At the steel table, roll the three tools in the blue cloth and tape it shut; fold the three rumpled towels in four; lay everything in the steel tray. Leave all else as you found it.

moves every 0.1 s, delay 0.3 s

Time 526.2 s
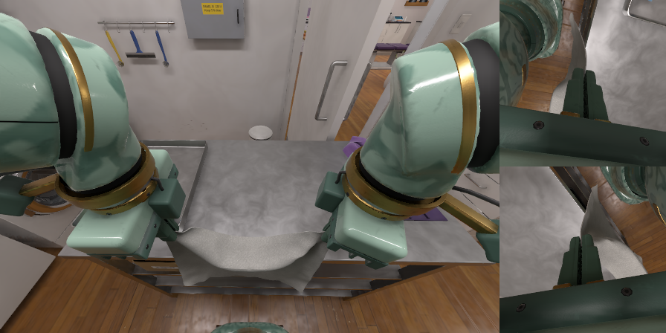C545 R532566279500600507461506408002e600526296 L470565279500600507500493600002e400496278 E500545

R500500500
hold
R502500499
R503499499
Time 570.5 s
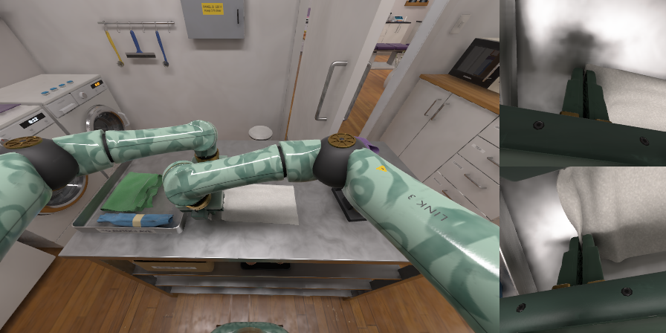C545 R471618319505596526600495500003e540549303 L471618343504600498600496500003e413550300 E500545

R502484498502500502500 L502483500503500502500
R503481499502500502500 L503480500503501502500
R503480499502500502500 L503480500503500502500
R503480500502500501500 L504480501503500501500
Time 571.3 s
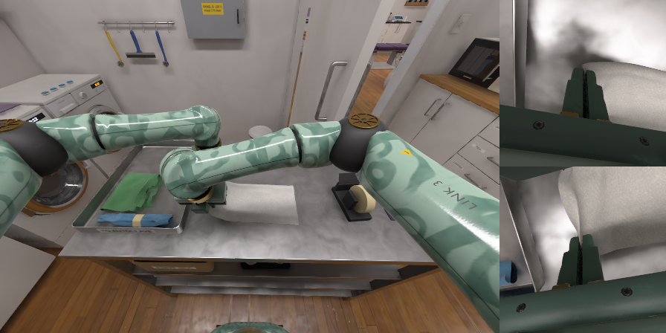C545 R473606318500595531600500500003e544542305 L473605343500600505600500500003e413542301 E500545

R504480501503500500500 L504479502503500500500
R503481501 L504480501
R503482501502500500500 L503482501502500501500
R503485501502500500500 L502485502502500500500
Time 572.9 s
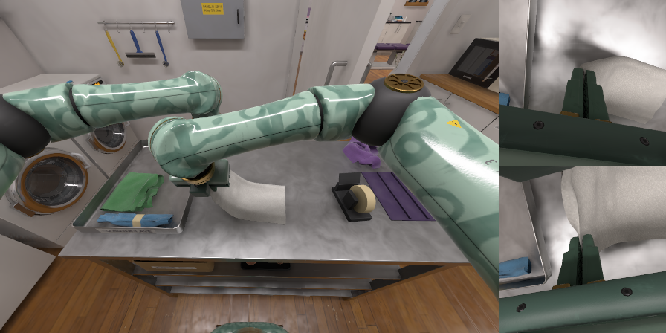C545 R476589320499593538600500500003e548528305 L476588345500599512600500500003e414532301 E500545

R509486502e508493500 L509486503502500501500
R511483503502500499500e511491500 L512483503502500500500
R512482504502500499500e510488499 L513482504502500500500
R511481506502500500500e510486498 L512481506503500500500
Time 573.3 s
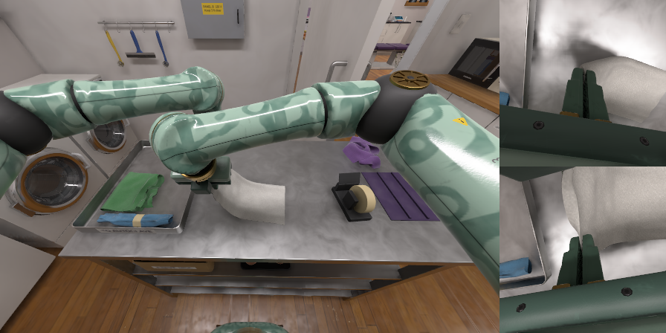C545 R477586321499592538600500500003e550527305 L477586345500599513600500500003e416531302 E500545

R511481508503500500500e511488498 L511481507503500500500
R509484511503500500500e509493499 L509483511503500500500
R507486515503500500500e506498500 L508486515504500500500
R505488519504500500500 L506488520505500500500
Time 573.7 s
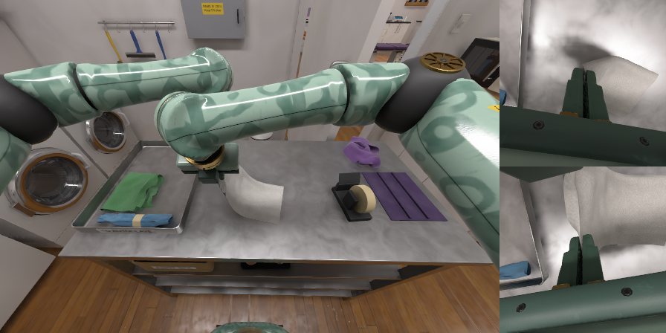C545 R482579323500591541600500500003e555522305 L482578347500599516600500500003e420526302 E500545

R504488521505500500500 L504488522505500500500
R503490521505500500500 L503491521505500500500
R500492522505500500500 L501492522506500500500
R497494522506500501500 L498494523506500501500
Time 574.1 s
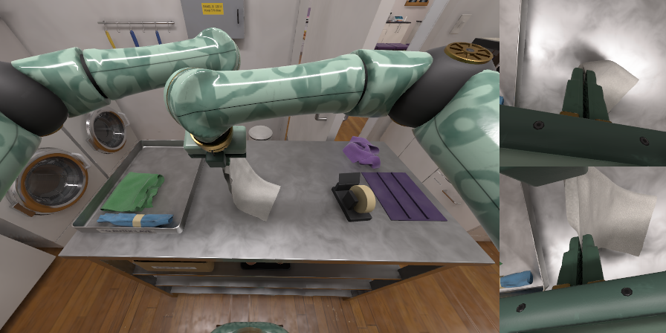C545 R486572329500589545600500500003e558520304 L486572354500598521600500500003e426524303 E500545

R494496522506500501500 L494496523506500501500
R491498522506500501500 L492499522506500501500
R489499522506500502500 L490500522506500501500
R488500521506500502500 L490500522507500501500
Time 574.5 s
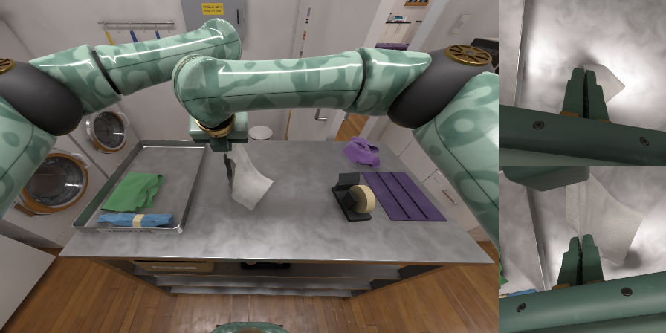C545 R486569339500585552600500500003e558521305 L486568364499596528600501500003e431524304 E500545

R488500521507500502500 L490500522507500501500e501502501
R487501520506499502500 L488502521506500502500
R486502519506499502500 L487503520506500502500
R484504517506500503500 L486505518505500502500
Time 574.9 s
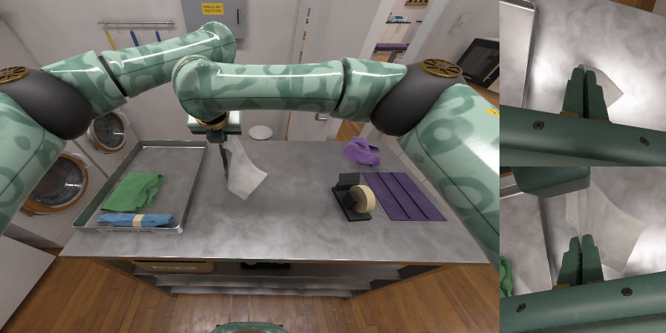C545 R482569350499581559600501499003e554525305 L482568374498593536600503500003e432527305 E500545

R482506515505500504500 L484505517505500502500
R481506514505500504500 L483506516505500503500
R481507513504500503500 L482508514505500503500
R481508511504499504500 L482509512504501503500
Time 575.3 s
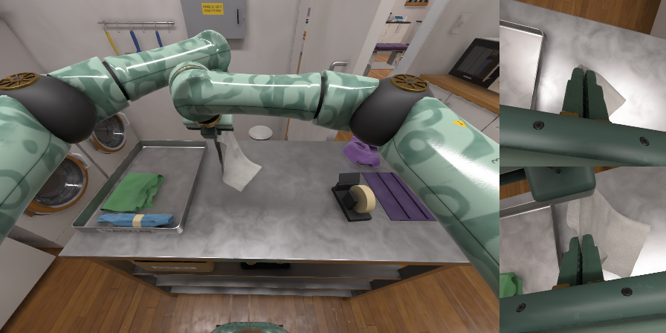C545 R476570359497576565600504500003e548529305 L476570383495590543600506500003e432528305 E500545

R480509508503499504500 L482509510503501504500
R479510504502500504500 L481511506502500504500
R479511501501500504500 L481512503501500504500
R480510500501499504500 L482511502501500503500
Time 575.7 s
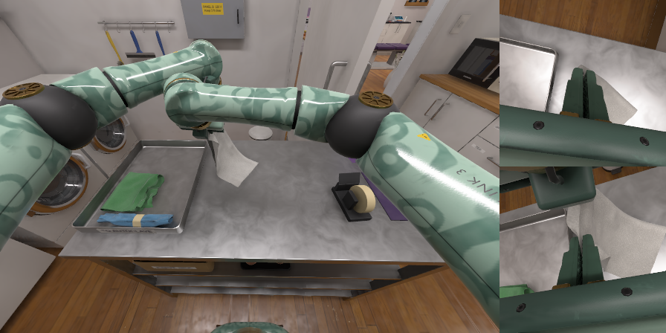C545 R469574365494572569600509500003e541534304 L468573389491587548600510500003e430531305 E500545

R483509499501499504500 L484510502501500503500
R488506499501500503500 L489507501
R492503498 L494504500500500501500
R495501498
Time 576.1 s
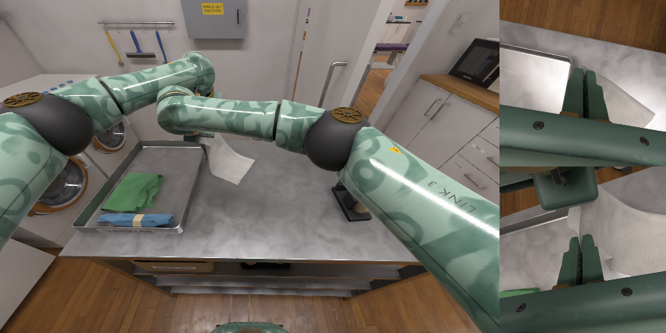C545 R460579367490571570599514500003e533538302 L460578391487586550599515500003e426534305 E500545

hold
hold
hold
B500501500
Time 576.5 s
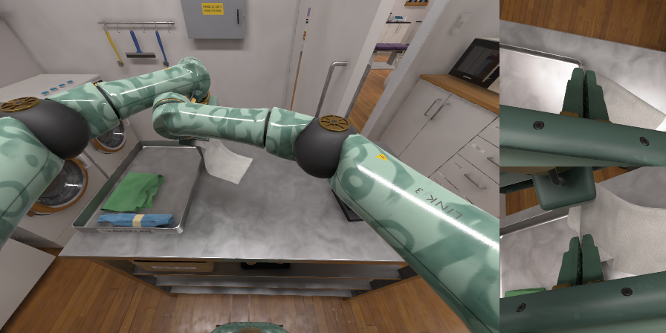C545 R457581367489570571599516500003e530540300 L456580392485585550598517500003e424536305 E500545

B500506500
B501515500
B501526500
B501535500
B501543500
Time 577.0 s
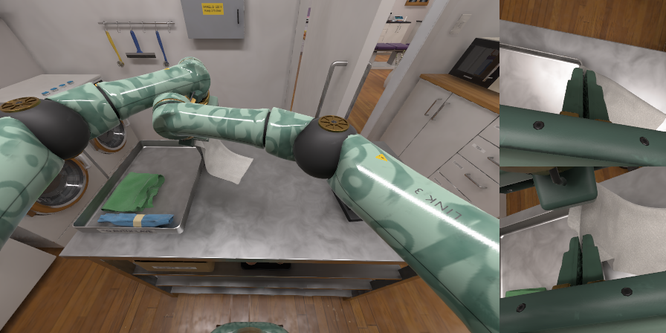C545 R457581367488570571599517500003e529540300 L456580392485585550598518500003e424536305 E500545

B502548500
B502552500
B502554500
B502555500
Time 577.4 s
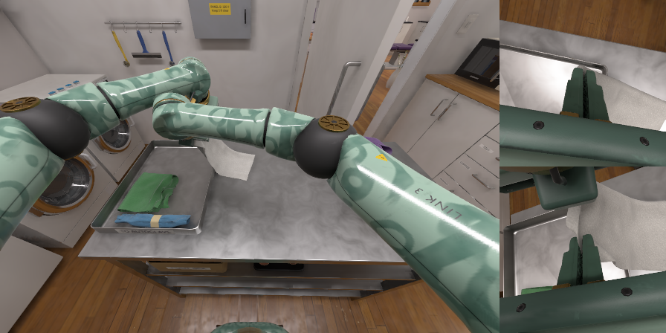C545 R457581367488570571599517500003e530540300 L456580392485585550598518500003e424536305 E500545

B501552500
B501548500
B502542500
B501534500
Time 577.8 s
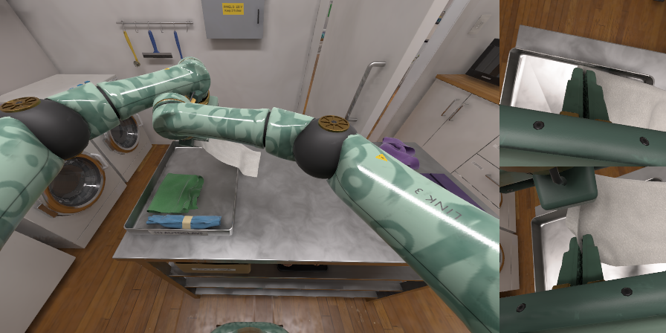C545 R457581367488570571599516500003e530540300 L456580392485585550598517500003e425536305 E500545

B501524500
B501514500
hold
hold
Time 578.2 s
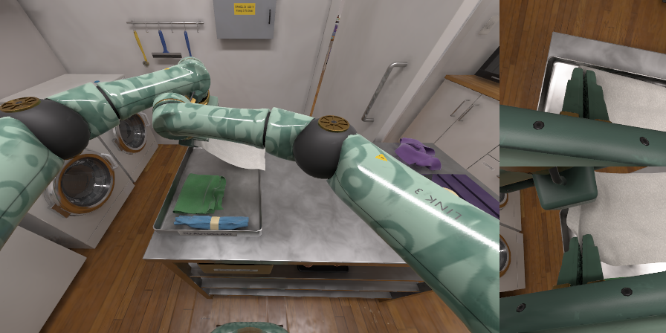C545 R457581367489570571599516500003e531540300 L457581392485586550599517500003e425536304 E500545

hold
hold
hold
hold
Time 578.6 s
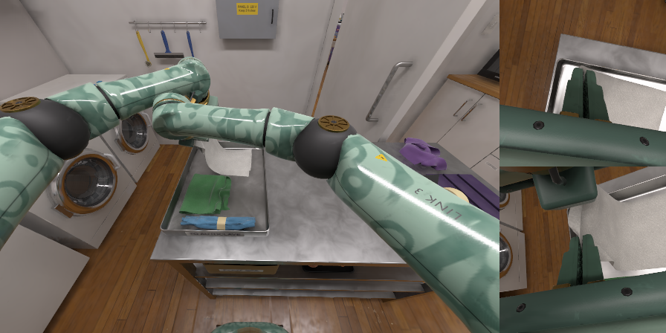C545 R457581367488570571599516500003e530540300 L456580392485585550598517500003e424536305 E500545

hold
R500499499 L500499499
hold
R500501499 L501501500
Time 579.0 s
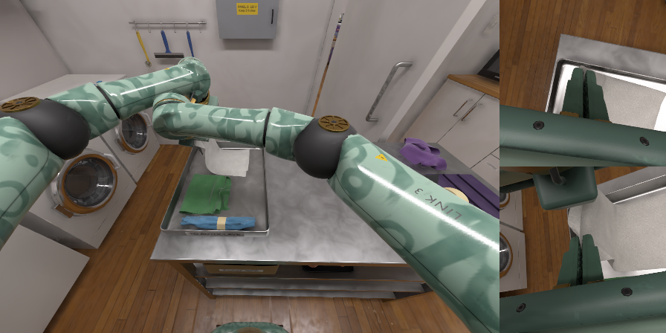C545 R457581367488570571599516500003e530540300 L456580392485585550598517500003e424536305 E500545

R501503499 L502503500
R502506499 L503507500
R504509499 L504510500
R507511499 L507511499501500499500
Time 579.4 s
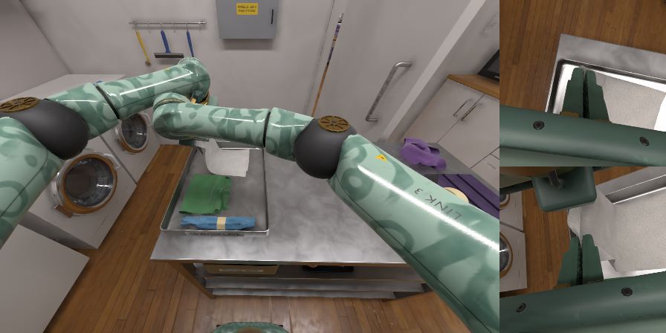C545 R457582368488570571599517500003e530540300 L456581392485585550598517500003e424536305 E500545

R510511499501500500500 L510512499
R514509499 L514509500501500499500
R517506499501500499500 L517506500501500499500
R518505499 L519505499501500499500
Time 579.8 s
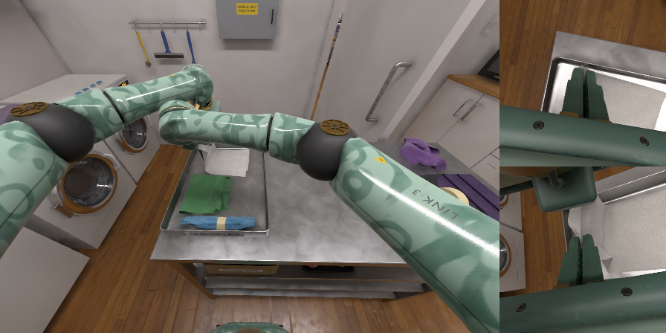C545 R459586368488570571599517500003e532542301 L458585392486585550599517500003e425538305 E500545

R518505499500500499500 L518505499501500499500
R518505499500500498500 L517505500501500499500
R518505499 L518505500
R518506499e516499504 L518507499501500499500
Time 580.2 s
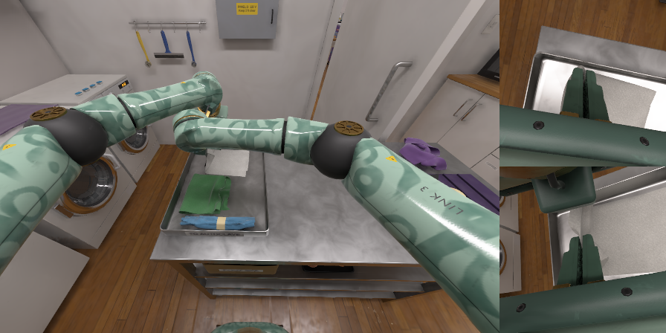C545 R465589368489569572599516500003e540544304 L465588392487585551599515500003e430540306 E500545

R517508499 L518508499
R516509499500500499500 L516510500
R516511499 L515511500501500499500
R515511499 L515511499
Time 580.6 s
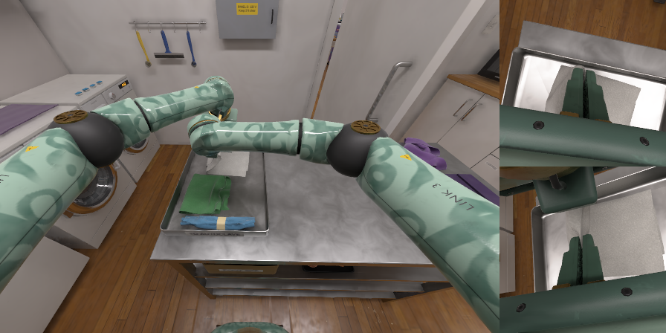C545 R473592368490569572599514500003e547545305 L473591392488585551599514500003e436542306 E500545

R513511498500500499500 L514511499501501499500
R513513499 L513513499
R512514499500500499500 L512514500501500499500
R512514499 L511515500
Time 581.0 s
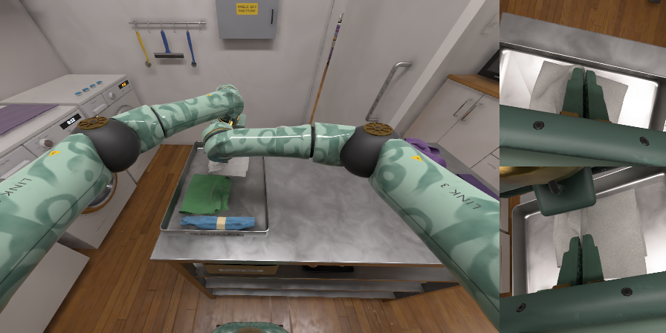C545 R480597368491569572599513501003e554547306 L480596392489585552599513500003e442545306 E500545

R510514499500500499500 L510515499501500499500
R509515499e504505500 L509515499
R508516499e503505500 L508516500
R506515499 L507516500
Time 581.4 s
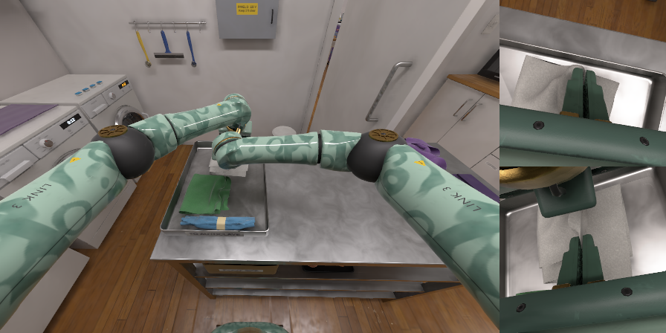C545 R486603368492569572599511500003e558550306 L485603392490585553599511500003e447548306 E500545

R505513499 L506513499
R503510499 L503510499
R502506499 L502506500
R501502499
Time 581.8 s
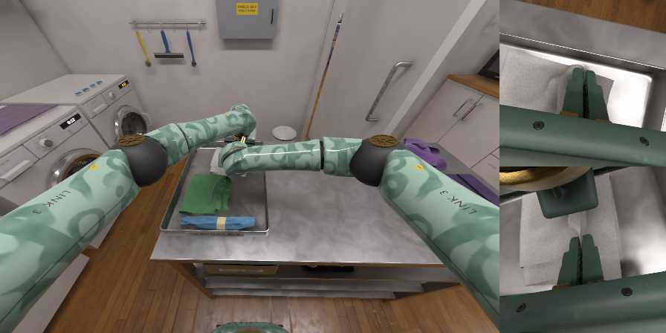C545 R489610368492569572599511500003e560553306 L489610392491584553599511500003e452552305 E500545

hold
hold
hold
hold
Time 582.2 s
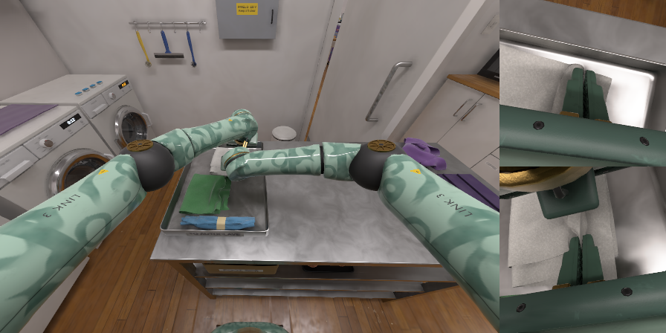C545 R490614368492569572599511500003e560555306 L490613392491584553599511500003e455554304 E500545

hold
R502499499500500500510 L501500500500500499510
R503499499500501499519 L503500500500500499519
R506498499500501498500 L507500500500500498500
R509498499500500497500 L509500499500500497500
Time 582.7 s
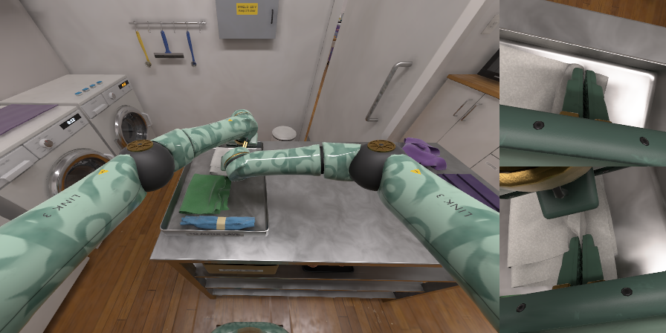C545 R490614368492569572599511500003e561555306 L490613392491584553599511500006e454554304 E500545

R511499500500500496500 L510500499500500496500
R510501500500500495500 L511500500500500495500
R510501499500500495500 L511500500500500495500
R511500499500500495500 L511500499500500495500
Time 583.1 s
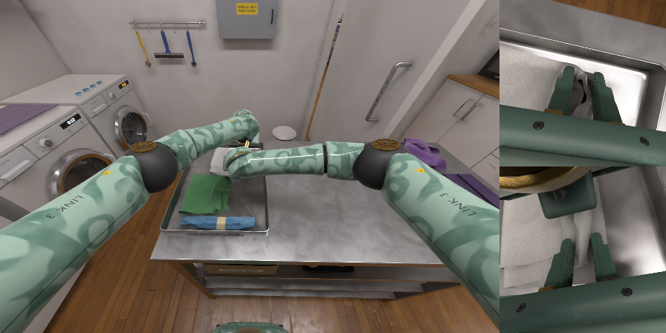C545 R494613368495569572600507500022e562554306 L493613392494585553600507500022e456554304 E500545

R512500499500500495500 L511500499500500495500
R511500500500500496500 L510499499500500496500
R510499500500500497500 L510499499500500497500
R509498499500500497500e503494501 L510498499500500497500
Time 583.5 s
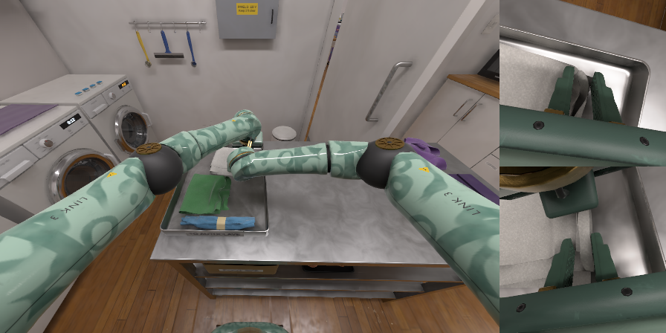C545 R498614367500570572600500500022e564554306 L498614392501585553600499500022e459555303 E500545

R507494498 L507493499
R505488497500501499500 L504488498500500499500
R502483496 L501483497
R499480496499500501503 L499479496499500501503e489486505
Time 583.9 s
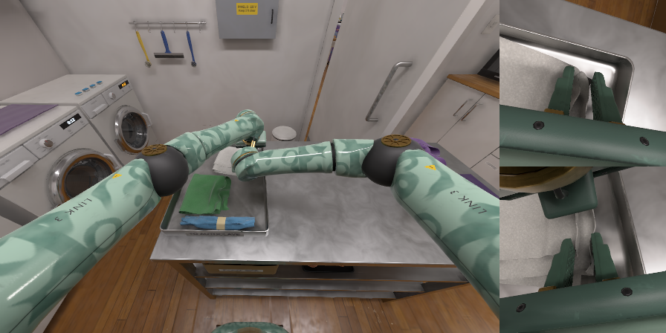C545 R502613367503569572600495500022e566552306 L502613392505585553600494500022e461555302 E500545

R498479496 L498479496e491485504
R499481496499500501500 L498481496499500502500
R499485497 L499485497
R499490498 L499490498
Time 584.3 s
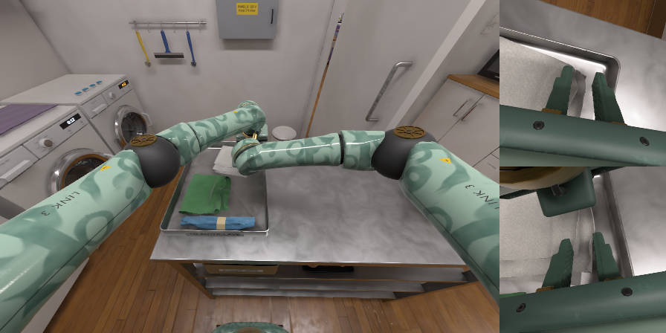C545 R503605366503570571600495500025e568548306 L503605391504585552600495500025e458551304 E500545

R499495499 L499495499
L500498499
hold
hold
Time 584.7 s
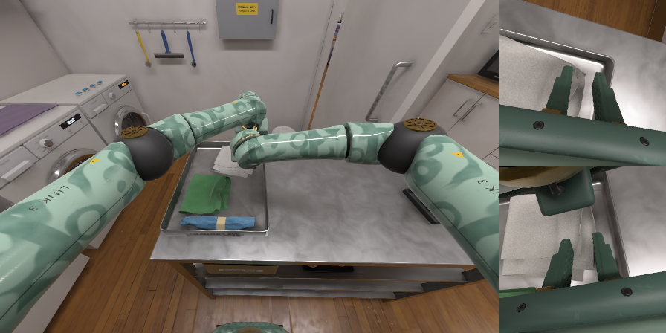C545 R503600365503571571600496500025e569545307 L502600390503586551600496500025e456548305 E500545

R503497497499499500500 L497497498
R506494494499498499500 L493494496499499500500
R510488490498496497500 L487489493498497499500
R514484486496494496504 L481484489497495498503
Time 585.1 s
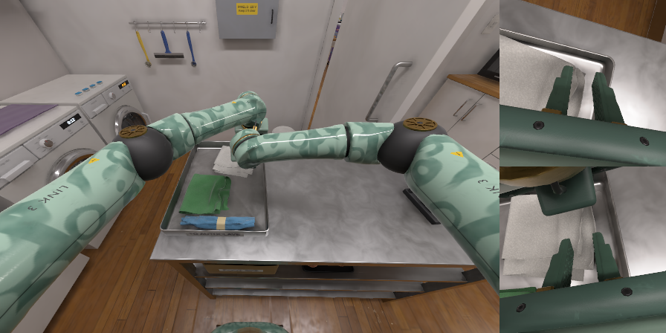C545 R503600365503571571600496500025e569544307 L502600389503586551600496500025e456547305 E500545

R517480483495492495500 L476480487496494498500
R520478481494491494500 L474478486496493498500
R521479482494490493500 L475480485496493498500
R521482483494489493503 L476482484495492498503
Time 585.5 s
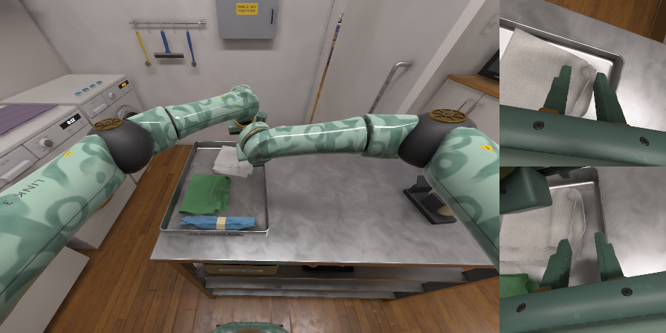C545 R508594360501574568599492508029e575541306 L496594386502587549600494506028e447545306 E500545

R520486485494488493500 L477486483495491498500
R519489487494487493500 L479488482496491497500e475487496
R519491489494486493500 L480491482497491497500
R519493489495486493500 L480491481497491497500
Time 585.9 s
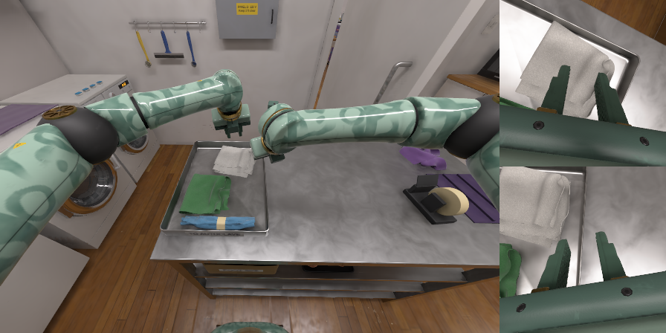C545 R517586353498579561595483525032e587533303 L485586379500590544598491518031e434539306 E500545

R518493490495486493500 L482492481496491497500
R518493490495486492503 L482492482496491497504
R518493489494486492500 L481493482496490497500
R518493489494486493500 L481492481496490497500
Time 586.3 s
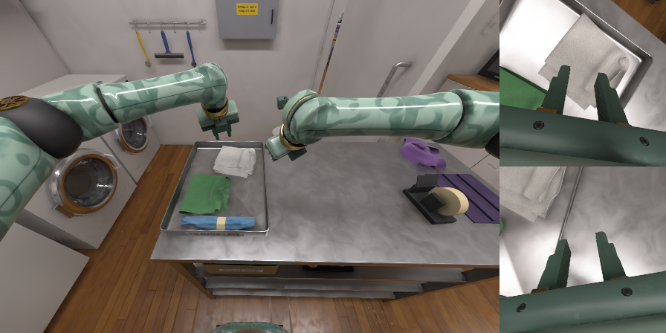C545 R525583348494584554586476546032e597530298 L476582371499592540594487531031e422535304 E500545

R519493490495486493500 L482492481496491497500
R519493490495486493500 L482492481497491497500
R519493490495485493500 L481492481497490497500
R519493490495485493503 L481492481496490497503
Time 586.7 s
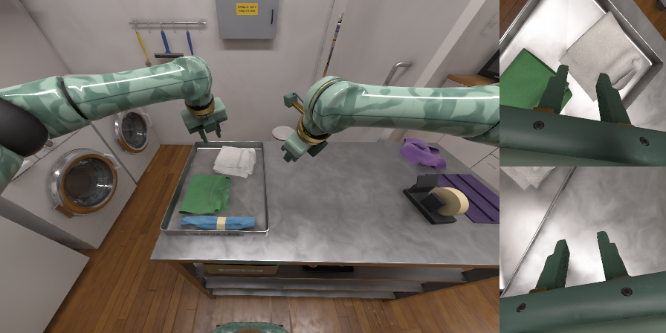C545 R533580343493589545570472565035e604528294 L468579363498594535588485545035e413531301 E500545

R519493490494486493500 L482492481496491497500
R519493490494486492500 L482492481496491497500
R519493490495486493500 L482492482497490497500
R519493490495487493500 L482493482497490497500
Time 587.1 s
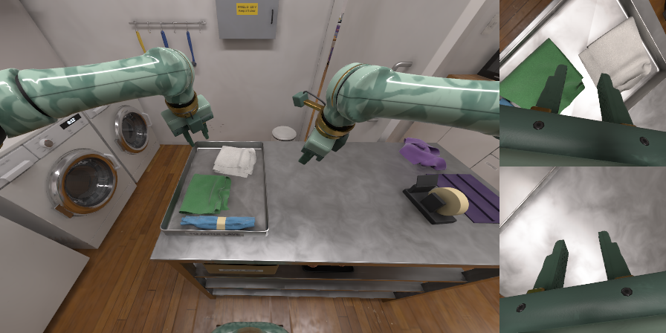C545 R542577339494593537550471582038e611527289 L460576355498595531580483558038e404528296 E500545

R517493491495488493500 L484493483497492497500
R514494492496489494503 L486494486497493497503
R510497494497492496500 L490495490498495498500
R507498496498496498500 L494497494498497499500
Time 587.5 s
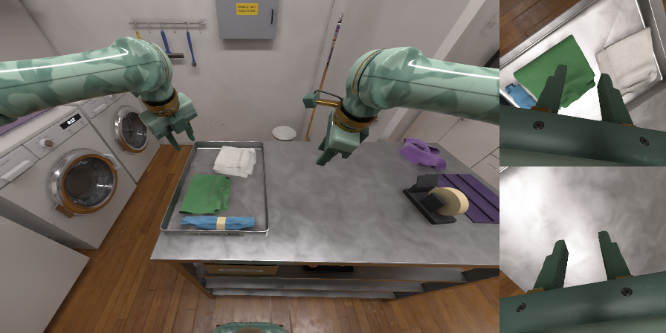C545 R550574335497596528529474592038e615526285 L453573347499596527570481569038e396525291 E500545

hold
L499499499
hold
hold
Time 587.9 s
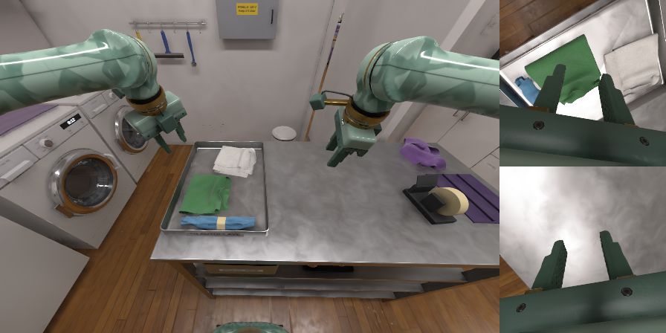C545 R554572333499597524518476596041e617525283 L449571343500597524565481574041e392524287 E500545

R500499499500499500500
hold
hold
R497501502500502500500
R493503504500505501500
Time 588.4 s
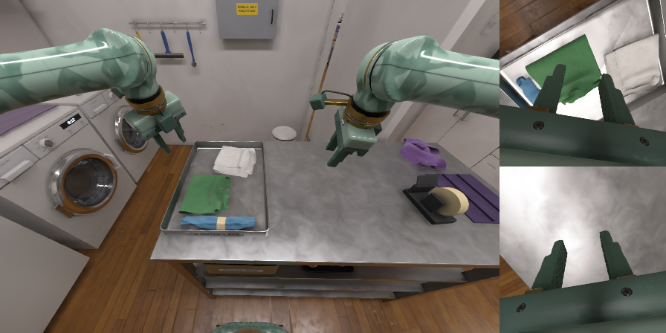C545 R554572333499597524517477596041e617525283 L449571343500597524565482574041e392524287 E500545

R487507507500509502500
R482510511500512503497
R477511514501515503500
R474513515501517504500
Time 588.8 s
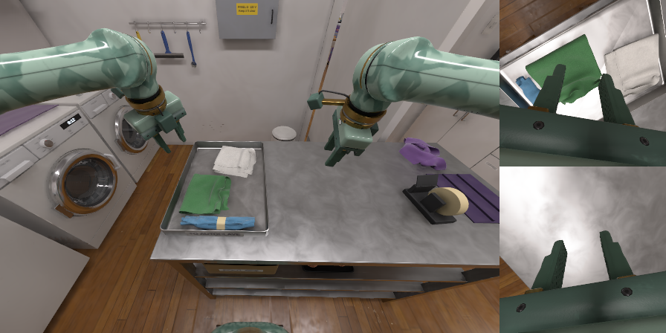C545 R553573334499597524521477595041e616525284 L449571343500597524565482574041e392524287 E500545

R472514516500517504500
R472513516500517504500
R472513516501518505500
R472514516501518505500
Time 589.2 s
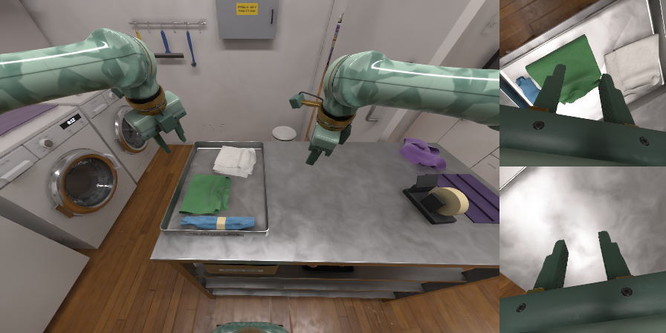C545 R543578340500597524542478588038e607525291 L449571343500597524565482574041e392524287 E500545

R472514516501517505497
R473513516501517504500
R473514516501518504500
R474514516501518505500
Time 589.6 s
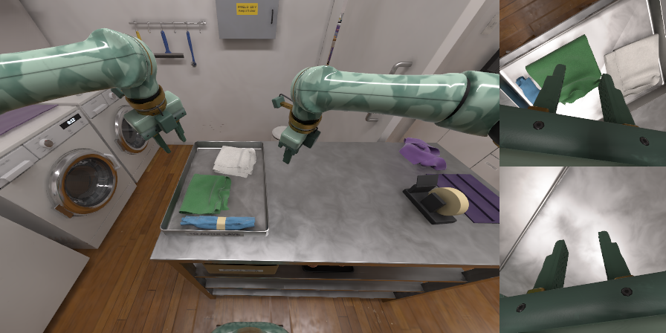C545 R531585347500597524566482573038e594527299 L449571343500597524565482574041e392524287 E500545

R476515516501517505500
R478517515501517505500
R479518514501518505500
R481519515501518505496
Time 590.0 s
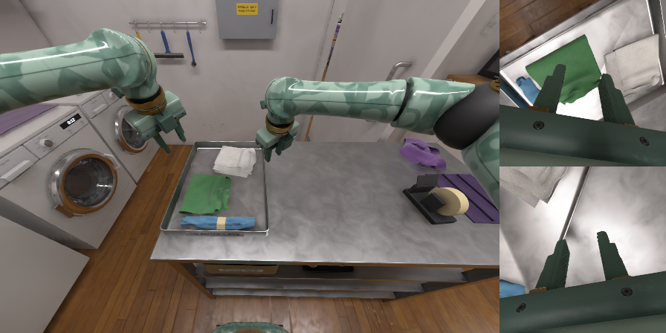C545 R519591354501597524584486553035e581530304 L449571343500597524565482574041e392524287 E500545

R482520515500517505500e473511503
R482519514500517505500
R484517512501516504500
R487515510501513503500
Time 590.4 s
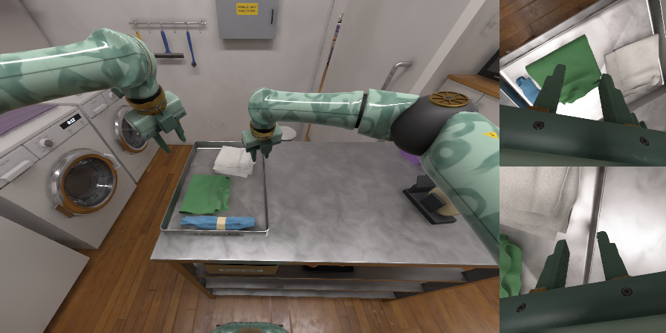C545 R509599361501597524596492528030e569535307 L449571343500597524565482574041e392524287 E500545

R491510508501509503500
R494505505501506502500
R498502502
R499501500
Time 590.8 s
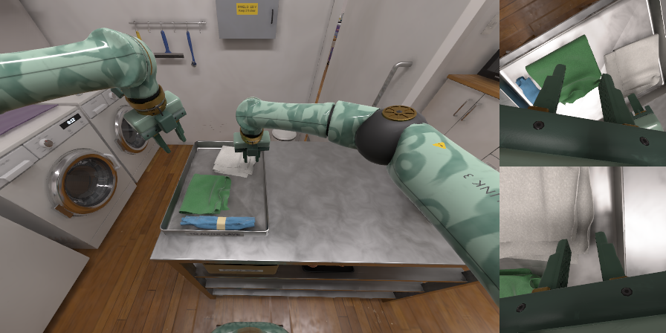C545 R502607366501597524600498505031e557540307 L449571343500597524565482574041e392524287 E500545

hold
hold
R500500500500501500497
R499502501499503501490
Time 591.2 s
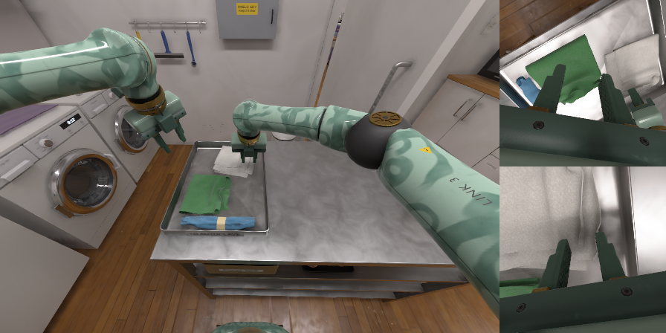C545 R501609367500597524600500500031e554542307 L449571343500597524565482574041e392524287 E500545

R498506501498505501500
R498507501498506501496
R497507501499505502500
R498507501499504502500
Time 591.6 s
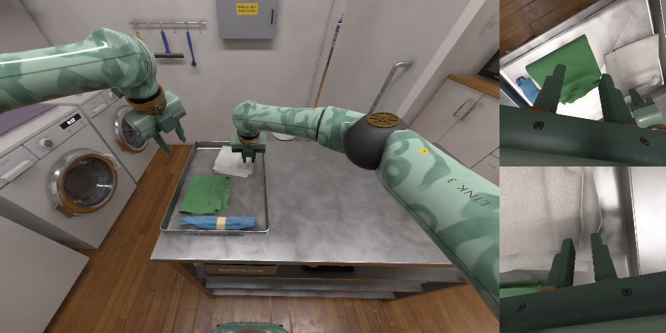C545 R501610368500597524600500498021e553542307 L449571343500597524565482574041e392524287 E500545

R499506501
R499505500
R500505499
R501505499
